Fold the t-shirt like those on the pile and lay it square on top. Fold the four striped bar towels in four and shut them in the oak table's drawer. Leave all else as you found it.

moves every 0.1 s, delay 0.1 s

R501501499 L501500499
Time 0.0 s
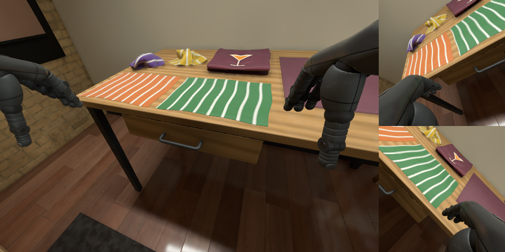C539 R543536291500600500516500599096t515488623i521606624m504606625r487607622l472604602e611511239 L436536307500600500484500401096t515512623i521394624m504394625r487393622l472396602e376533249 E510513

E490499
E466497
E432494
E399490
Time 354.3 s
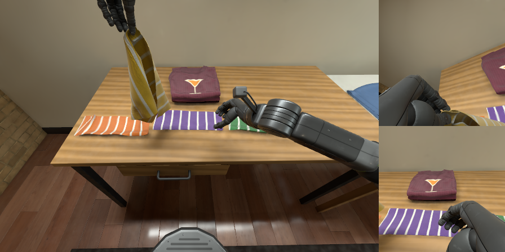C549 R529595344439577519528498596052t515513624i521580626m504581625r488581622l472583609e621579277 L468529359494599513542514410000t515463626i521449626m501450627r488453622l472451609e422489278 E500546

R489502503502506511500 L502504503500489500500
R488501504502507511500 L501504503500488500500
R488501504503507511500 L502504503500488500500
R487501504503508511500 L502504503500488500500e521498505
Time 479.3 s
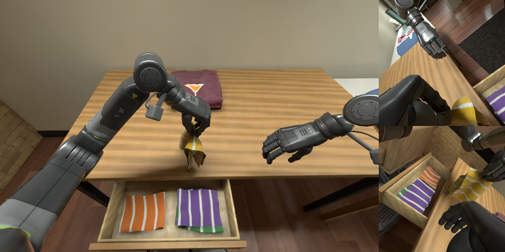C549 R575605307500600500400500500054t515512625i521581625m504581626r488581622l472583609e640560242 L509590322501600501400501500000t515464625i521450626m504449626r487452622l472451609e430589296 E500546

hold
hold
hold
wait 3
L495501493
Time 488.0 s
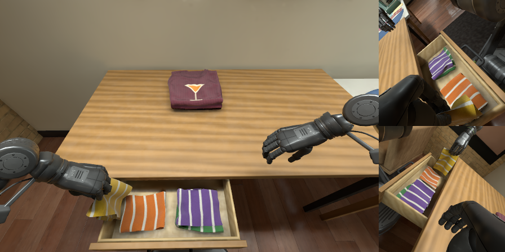C549 R575606307500600500400500500054t515512625i521581625m504581626r488581622l472583609e640560243 L436619285491600500400491500000t515464625i521450626m504449626r487452622l472451609e372578224 E500546

hold
L501505497501500501500
L503510497
L507514498500500502500
L511515498500500503500
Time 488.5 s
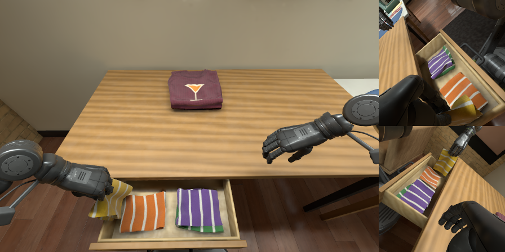C549 R576606307501600500400501500054t515512625i521581625m504581626r488581622l472583609e640560243 L438622285489599500401489500000t515464625i521450626m504449626r487452622l472451609e372579225 E500546

L515513498500500503500
L519511498500500503500
L521510498501500502500
L521511499501500502500
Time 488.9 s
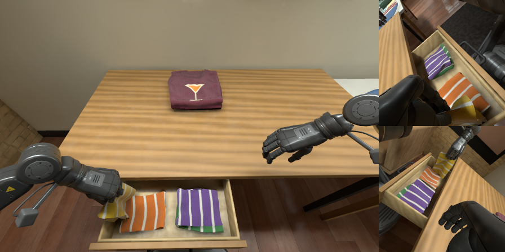C549 R576606307501600500400501500054t515512625i521581625m504581626r488581622l472583609e640560243 L444627285485599500401485500000t515464625i521450626m504449626r487452622l472451609e375585231 E500546

L520513498500500503500
L519513498500500503500
L518514498500500503500
L518514499501500503500
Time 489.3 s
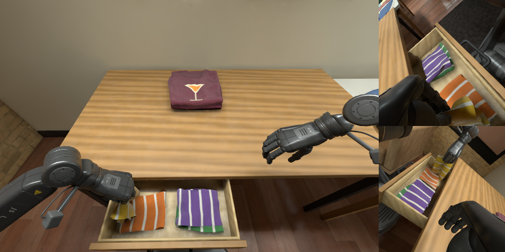C549 R575606307501600500400501500054t515512625i521581625m504581626r488581622l472583609e640560243 L452632285481598500402481500000t515464625i521450626m504449626r487452622l472451609e380595236 E500546

L518515499500500503500
L518515499500500503500
L517516498500500503500
L517516498501500503500
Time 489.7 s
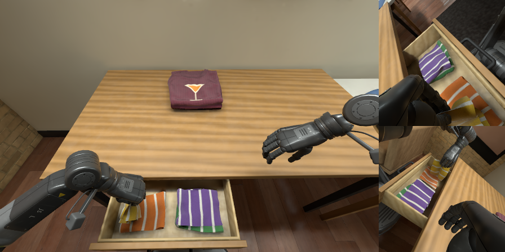C549 R575606307501600500400501500054t515512625i521581625m504581626r488581622l472583609e640560243 L459638285477597500403477500000t515464625i521450626m504448626r487452622l472451609e387603240 E500546

L516516498501500503500
L516516499500500503500
L516516499500500504500
L516517499500500504500
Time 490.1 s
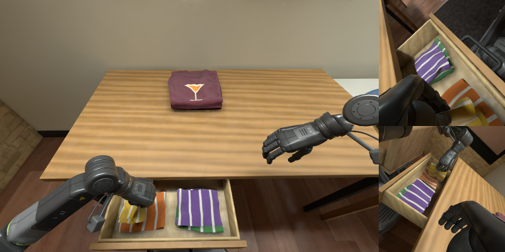C549 R575606307501600500400501500054t515512625i521581625m504581626r488581622l472583609e640560243 L464644285473596500404473500000t515464625i521450626m504448626r487452622l472451609e394609242 E500546

L516517499500500503500
L516517499500500503500
L516517499500500504500
L516517498501500504500
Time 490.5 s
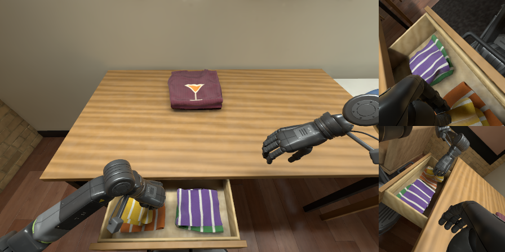C549 R575606307501600500400501500054t515512625i521581625m504581626r488581622l472583609e640560243 L470651285468595500405468500000t515463625i521450626m504448626r487452622l472451609e401614244 E500546

L515517498501500503500
L514517498500500503500
L514516499500500503500
L512514499500500503500
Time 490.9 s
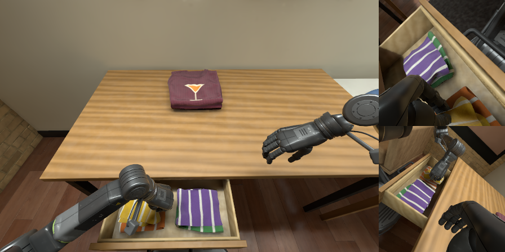C549 R575606307501600500400501500054t515512625i521581625m504581626r488581622l472583609e640560243 L476657285464593500407464500000t515463625i521450626m504448626r487452622l472451609e407618246 E500546

L509511499
L507508499500500502500
hold
hold
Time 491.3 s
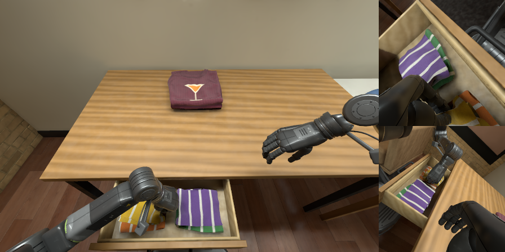C549 R575606307500600500400500500054t515512625i521581625m504581626r488581622l472583609e640560243 L478660284461592500408461500000t515463625i521450626m504448626r487452622l472451609e410620246 E500546

hold
hold
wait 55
Lt504466484i498518491m500510494r500500499
Lt502480491i499506497m500500497r499491501l498492502
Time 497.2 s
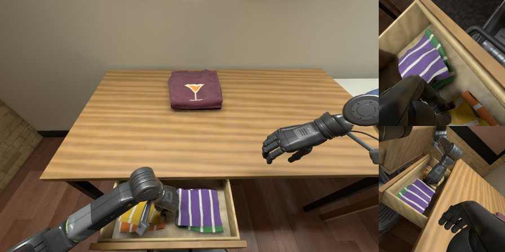C549 R575606307500600500400500500054t515512625i521581625m504581626r488581622l472583609e640560243 L478660285461592500408461500000t515463625i521449626m504448626r487452622l472451609e410620246 E500546

Lt500506499i500484502m500485500r499478501l497480502
Lt500524500i500476501m501476500r499469501l501468500
Lt500529500i500473499m501478500r500479499
Lt500521500i500481498m500485499r502491498l503485498
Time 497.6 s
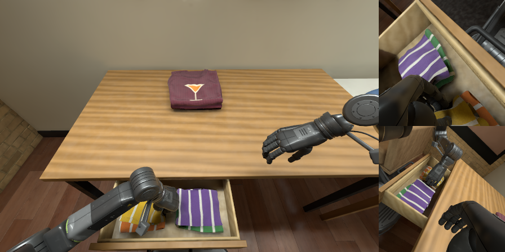C549 R575606307500600500400500500054t515512625i521581625m504581626r488581622l472583609e640560243 L478660285461592500408461500037t515480625i521428627m504427626r486424623l471422611e410620246 E500546

Lt500508499m500492499r501494499l501495499
Lt500501500i500497500l500498499
Lr500496500
hold
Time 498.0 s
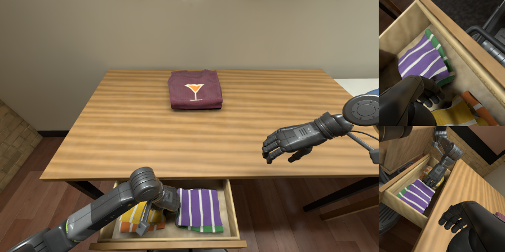C549 R575606307500600500400500500054t515512625i521581625m504581626r488581622l472583609e640560243 L478660285461592500408461500054t515488624i521419626m504419625r487419622l472417609e410620246 E500546

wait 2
L501500499
L501499499
L501498499
L500498499
L500498499
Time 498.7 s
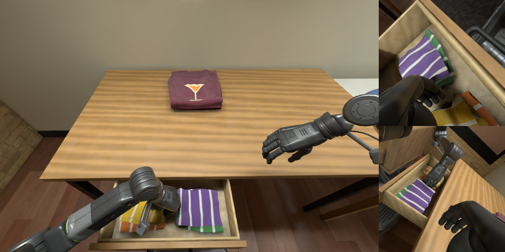C549 R575606307500600500400500500054t515512625i521581625m504581626r488581622l472583609e640560243 L478659285461592500408461500054t515488624i521419626m504419625r487419622l472417609e410620247 E500546

L501499499
L502499499
L503498499
L503498499
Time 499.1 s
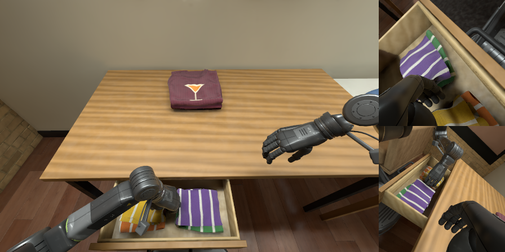C549 R575606307500600500400500500054t515512625i521581625m504581626r488581622l472583609e640560243 L479659285461592500408461500054t515488624i521419626m504419625r487419622l472417609e411620247 E500546

L504498499
L505497499
L506494499
L506491499
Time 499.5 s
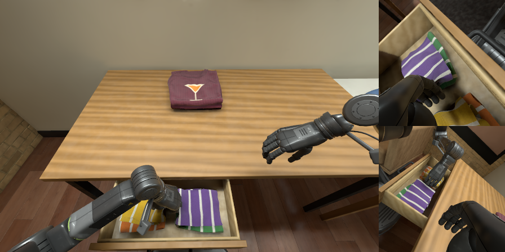C549 R575606307500600500400500500054t515512625i521581625m504581626r488581622l472583609e640560243 L480657285461592500408461500054t515488624i521419626m504419625r487419622l472417609e412621248 E500546

L506486499
L505480499
L503471499
L500467499500500499500
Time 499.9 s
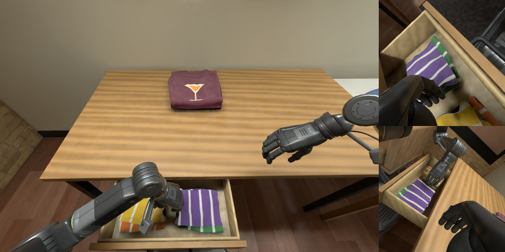C549 R575606307500600500400500500054t515512625i521581625m504581626r488581622l472583609e640560243 L482650285461592500408461500054t515488624i521419626m504419625r487419622l472417609e415621252 E500546

L494471499501500497500
L485479498500500495500
L475480497500499492500
L468478497500499490500
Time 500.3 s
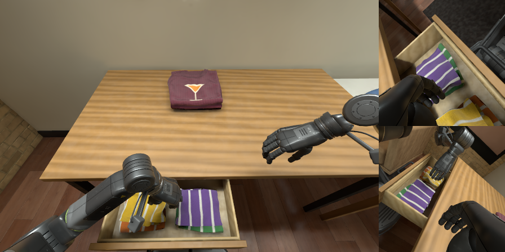C549 R575606307500600500400500500054t515512625i521581625m504581626r488581622l472583609e640560243 L478639284466594501406466500054t515488624i521419626m504419625r487419622l472417609e409618251 E500546

L465481497500499489500e458478480
L463486496500498489500
L462491495500498489500
L462494495500498489500
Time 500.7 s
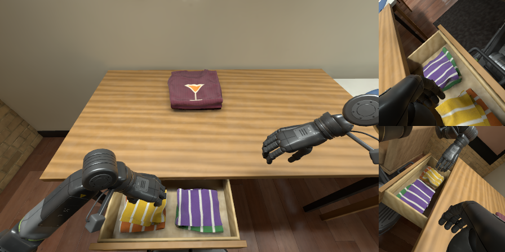C549 R575606307500600500400500500054t515512625i521581625m504581626r488581622l472583609e640560243 L465632283482598500402482498054t515488624i521419626m504419625r487419622l472417609e391608238 E500546

L461495494500498489500
L460496493500497489500
L460497492501497489500e481470459
L459498492501497489500e492481460
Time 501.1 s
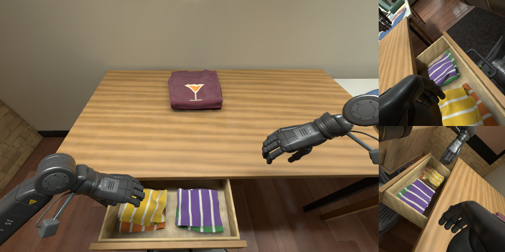C549 R575606307500600500400500500054t515512625i521581625m504581626r488581622l472583609e640560243 L450629282498600500400498495054t515488624i521419626m504419625r487419622l472417609e379593219 E500546

L459498491501497490500e502493463
L458498490501497490500
L462499489501497491500
L467501490500497493500
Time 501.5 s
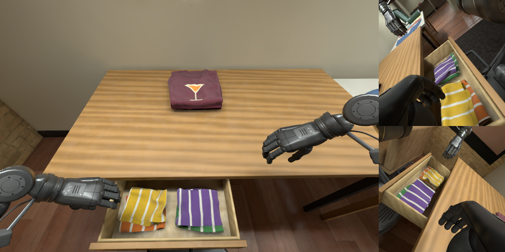C549 R575605307500600500400500500054t515512625i521581625m504581626r488581622l472583609e640560243 L434628279513599502401513491054t515488624i521419626m504419625r487419622l472417609e383592202 E500546

L475501493500498495500
L483501495500499496500
L492501496
L498501497
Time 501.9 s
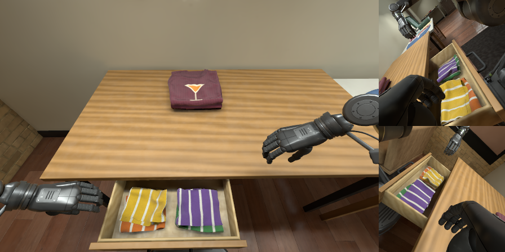C549 R576606307500600500400500500054t515512625i521581625m504581626r488581622l472583609e640560243 L425628277520598503403521488054t515488624i521419626m504419625r487419622l472417609e385593197 E500546

hold
hold
L501500498t500499500r500501500l500501500
L502501494500498498500t500494500i500505500m500505500r500505500l500506500
L503501490501495496500
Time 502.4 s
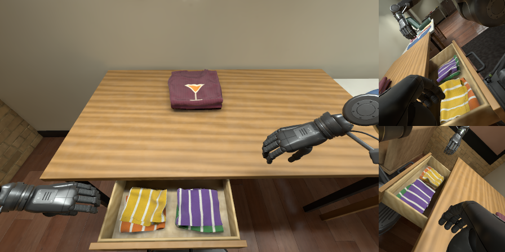C549 R576606307500600500400500500054t515512625i521581625m504581626r488581622l472583609e640560243 L424628276521598503403521487052t515486624i521420626m504420625r488420622l472418609e386593196 E500546

L504502484501492494500i500505500r500505500l500506500
L504503480502489493500t500496500i500506500m500505500r500505500l500506500
L505504479502488492500t500496500i500506500m500505500r500505500l500506500
L506505479502488492500t500496500i500506500r500506500l500506500
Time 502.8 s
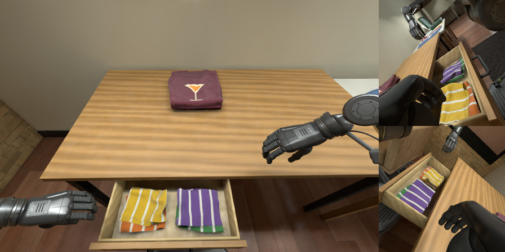C549 R576606307500600500400500500054t515512625i521581625m504581626r488581622l472583609e640560243 L426629269529595509408531475038t515480624i521427626m504427625r488427622l472427609e396596184 E500546

L506505480503489492500t500496500i500506500m500505500r500506500l500506500
L507506480503489492500t500496500i500506500m500504500r500506500l500505500
L507506481504489492500t500496500i500506500m500504500r500506500l501505500
L508506482504488492500t500495500i500506500m500505500r500506500l501505500
